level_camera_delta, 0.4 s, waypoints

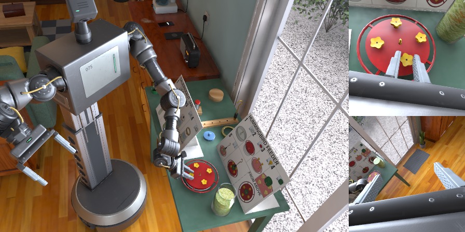R -302 733 469, 73 60 -33, -47 9 -88, 110. L 159 1261 776, 77 64 -4, -5 0 -100, 26. Camera 1324, 4 73 68, 100 -6 0

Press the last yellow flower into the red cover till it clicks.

R501500500 L500510500500500501490
